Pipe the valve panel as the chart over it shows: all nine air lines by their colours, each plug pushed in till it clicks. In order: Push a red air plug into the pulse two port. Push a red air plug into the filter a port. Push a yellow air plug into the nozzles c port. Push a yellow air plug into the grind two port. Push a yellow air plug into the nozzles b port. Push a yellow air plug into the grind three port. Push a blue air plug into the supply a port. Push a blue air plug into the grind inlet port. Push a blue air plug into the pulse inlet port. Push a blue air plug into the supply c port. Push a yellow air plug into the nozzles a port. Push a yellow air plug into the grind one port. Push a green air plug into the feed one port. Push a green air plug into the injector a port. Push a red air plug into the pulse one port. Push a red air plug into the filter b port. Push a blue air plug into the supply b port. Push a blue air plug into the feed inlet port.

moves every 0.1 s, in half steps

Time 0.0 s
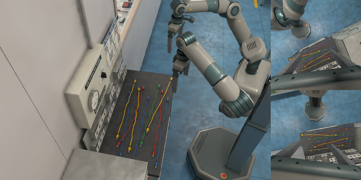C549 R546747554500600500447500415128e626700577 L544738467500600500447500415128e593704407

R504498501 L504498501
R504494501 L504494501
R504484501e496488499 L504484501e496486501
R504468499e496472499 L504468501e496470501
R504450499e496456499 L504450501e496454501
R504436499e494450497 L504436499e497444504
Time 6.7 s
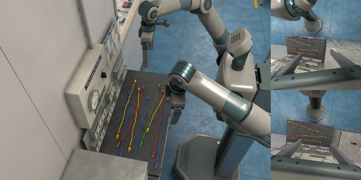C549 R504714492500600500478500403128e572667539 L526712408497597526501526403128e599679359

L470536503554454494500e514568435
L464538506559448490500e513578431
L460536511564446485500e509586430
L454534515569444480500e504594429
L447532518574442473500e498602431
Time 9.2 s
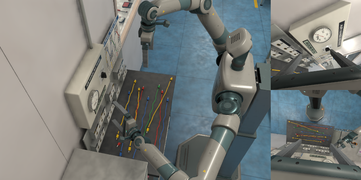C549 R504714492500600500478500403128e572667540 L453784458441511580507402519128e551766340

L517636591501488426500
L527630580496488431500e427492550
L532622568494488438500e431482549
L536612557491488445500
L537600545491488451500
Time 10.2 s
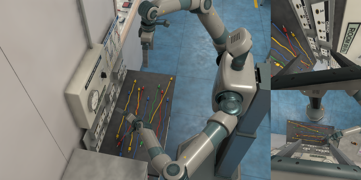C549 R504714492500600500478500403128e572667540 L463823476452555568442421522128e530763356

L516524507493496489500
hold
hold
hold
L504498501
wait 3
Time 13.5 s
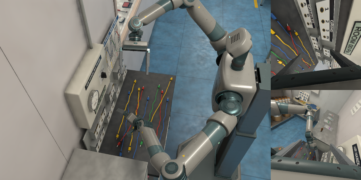C549 R483735482493561421401486498128e561680576 L465825477453558566439424523128e528763357

R416560563438608418500e482568607
R417576583439608412500
R421596602441610407500
R431618619443610404500
R447640633446608402500
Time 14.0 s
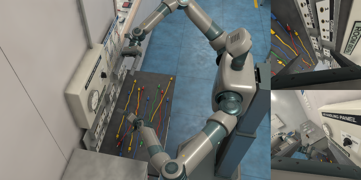C549 R466752499461541418438554557128e559693597 L465825477453558566439424523128e528763357

R467658643451606403500
R491674648455602402500
R517684646461598404500
R543688642466594407500
R568684632471590412500
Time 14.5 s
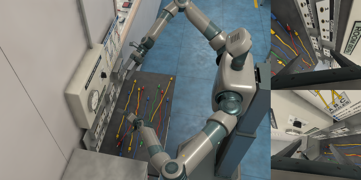C549 R466787528441553439528584547128e562708616 L465825477453558566439424523128e528763357

R586676622477584419500e520560559
R601664608482576424500e520552549
R608648594486568431500e517540537
R611630581490560439500e515536531
R606608566494552446500e514530525
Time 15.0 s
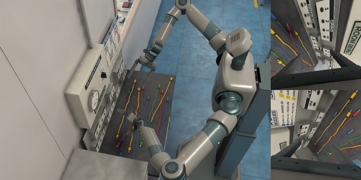C549 R485818548448575460579560509128e567720628 L465825477453558566439424523128e528762357

R594588552496542456500
R579566541498532464500
R562548529498524474500
R541530517500516482500
R525516509
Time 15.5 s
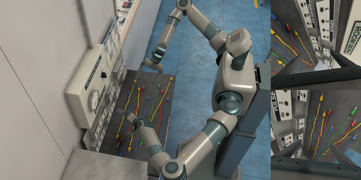C549 R498830555457585468590542491128e570724632 L465825477453558566439424523128e528762357

hold
hold
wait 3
R504496499
hold
hold
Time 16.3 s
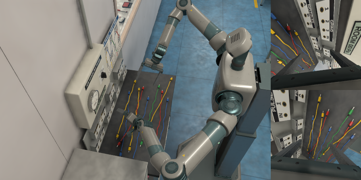C549 R499830555458585469591541491128e570724631 L465825477453558566439424523128e528762357

R504498501
hold
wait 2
R501506504504500499460e491508498 L500508498495498497460
R497516507510502498460e482516494 L495520495489494496460
R490534519519504494460e468528487 L490542490478490493460
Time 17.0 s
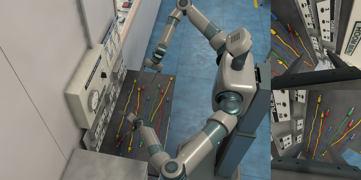C549 R499831555459586470591541491088e570725632 L465826477453560565438425524088e527762358

R484552528530506487460e449540473 L484562485467484491460
R480564537539506483460e436552463 L483574479458480489460
R479568544545508481475e428560455 L482576473454478488483
R480564548547508481500e430564453 L485572469454478488500
R483558549549508480500e428566447 L490566465454478488500
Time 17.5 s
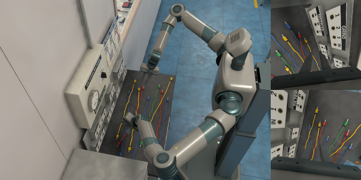C549 R495843563468595495595532496030e559734625 L461840473451577541429437533030e518761368

R485550549549508480500e428556439 L495560462452478488500
R487544548549510480500e429556432 L499554459452478487500
R486536546549510480500e431542426 L501548459452476487500
R488530546549510480500e432536417 L505542458452476487500
R486520544549508480500e436544416 L509534457452476488500
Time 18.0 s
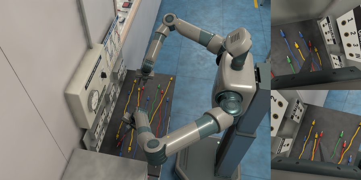C549 R491852572482594528598519499030e545743613 L460852465455589507419456539030e508759384

R487514542549508480500e439544414 L512526456452478488500
R488518538549508480500e442550411 L515518458452478488500
R487526534549508482500 L517512459452478487500
R486548530547508483500 L520504463452478487500
R487568525543508484500e458614405 L524500464454476486500
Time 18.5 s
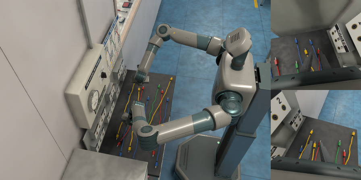C549 R488857580497582558600506497030e534753595 L462856457465589472410476537030e501758401

R492570518534506486500e472608422 L527500467454476488500
R496560511522504491500 L528506471454478488500
R499536506514500497500 L531528476454478488500
L532550478456480488500
R502506501 L527560485463484490500
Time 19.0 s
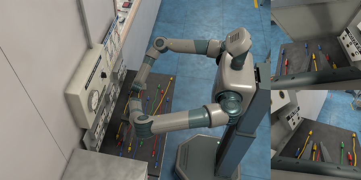C549 R487868582504571570600500495030e530768584 L467860451479578441404495527030e498763419

L521556491474488494500
L513538495485494497500
hold
hold
L502500500
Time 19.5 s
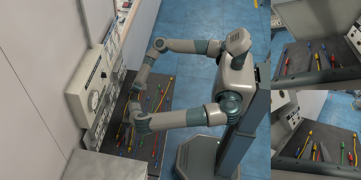C549 R487869582503571570600500495030e530768584 L470868449484571431403501523030e498771428

Le498496511
hold
hold
hold
hold
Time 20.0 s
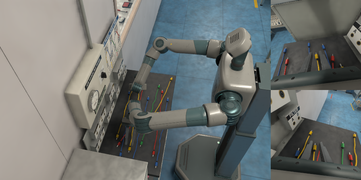C549 R487868582503571570600500495030e530768585 L470868449484571431403500523030e497770429

R502508500500500500496 L502508500500498500500
R500520500 L501520498500496500500
R500536498e504544491 L501536498500494500500
R497546497e508560492 L501548496500492500500
R499544496 L501552498500492500500
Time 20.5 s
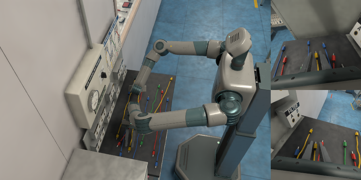C549 R486874582504571570600500495026e530773584 L470874449487571431402501519030e498774430

R501534498500498500500 L501548498500492500500
R508518498 L501532498
R510504500
R510494500
R506488501 L502500500
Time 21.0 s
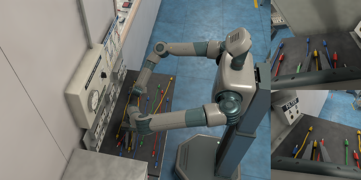C549 R487877582503571571600500496026e531777584 L470879449489571430401501516030e499779432

R498490500
R492496500
R494510499
R498518499
R502518500
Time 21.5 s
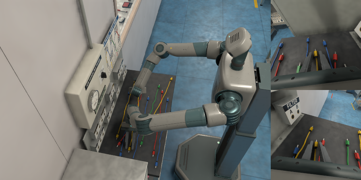C549 R486878582503571570600499496026e531778583 L469880448489571430401501516030e499779432

hold
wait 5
L502498500
hold
hold
R502498500500500500474 L501498498500500500470
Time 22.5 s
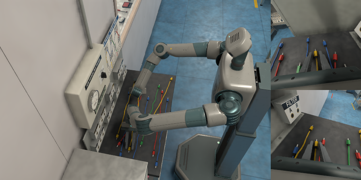C549 R486879582503571570600500496026e531779583 L469880448489571430401501516030e499779432

hold
hold
hold
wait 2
R502484500 L502484500
R502470500500502500500 L500470500
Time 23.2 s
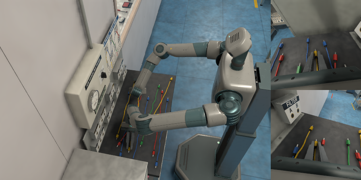C549 R486879582503571571600499496015e531779582 L469879448489571430401501516015e499779432

R508454500500506500500 L491454504500504500500
R520450497500512500500 L478450511500510500500
R539462493500524500500 L452460521500524500500
R557476489500536500500e498498499 L427476531500534500500
R568490484500544498500 L408488538500544500500
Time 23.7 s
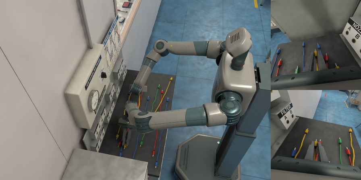C549 R492871580513571569598500482015e531775585 L461872452481571432404501529015e498773432

R572496483501546498500 L399496542500548502500
R562508486500538498500 L395496545500552502500
R549518489500530500500 L396496547500552502500e502512518
R531534493500518500500 L403498543500548502500
R518542496 L416506538502542501500
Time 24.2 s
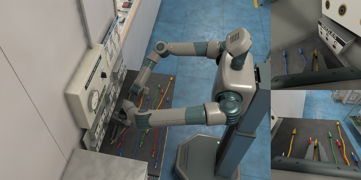C549 R502875578528571565592499461015e532778586 L441872460460571442419501558015e498773436

R507536496 L440524526502530501500
R502524500 L465538516500518502500
L485542508500510502500
L497534503
L502522500
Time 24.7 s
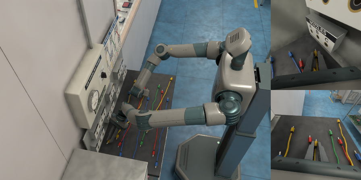C549 R502879578529571565592499460015e533782584 L434878463454571447425500566015e499778438

L502510500
hold
R502498500
hold
hold
R502498500500500500515 L504498499500500500515
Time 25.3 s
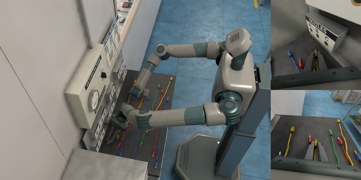C549 R502879578529571565592499461015e533782584 L434879463453571448425500567015e499780439

hold
hold
hold
R504490499 L502488500
R504474499 L502474500
R502454501 L502454500
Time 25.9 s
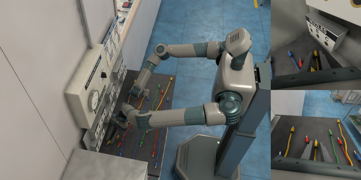C549 R502878578529571565592499461030e533782584 L434878463453571448426500567030e499779438

R499438504500498500500 L505438497500498500500
R494440510500494500500 L519438494500492500500
R483458516500488500500 L540456489500482500500e495476497
R475476526500480500500 L562474484500474500500e498488499
R468488532500476500500e499480504 L577488480500466500500e499500502
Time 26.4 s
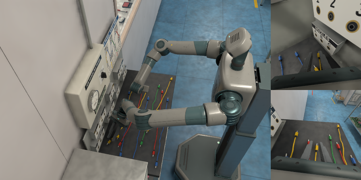C549 R500869580525571566594499466030e533775588 L439869461457571445421500561030e498772435

R468492530500476500500 L577492480500466498500
R476494522500482500500 L566492485500472498500
R487498513500488500500 L547494489498480499500
hold
hold
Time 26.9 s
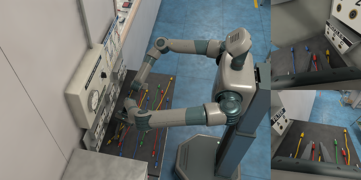C549 R495868584517571568597499477030e533772589 L451868459468571438412500547030e498772434

hold
hold
R500508500500498502495 L504510499500500500495
R499520502500494502500 L506522499500498500500
R497538503500488502500 L510538498500496500500
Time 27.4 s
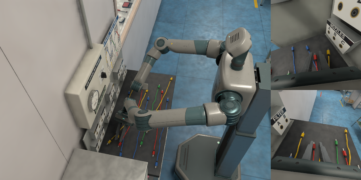C549 R495869585516571569598499478025e533773589 L451869459468571437411501546025e498774435

R493550506500484500500 L510548498
R495552505500484500500 L508544498500496502500
R495544503500486500500 L504536501500496502500
R497528503 L491520506
L484510510
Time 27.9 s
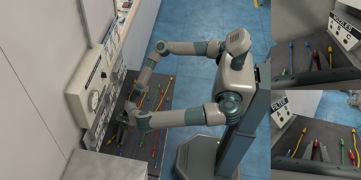C549 R493879585509571570599499488025e533779588 L452878459470571436410500543025e499780437

L484508510
L491512504
hold
L500504500
hold
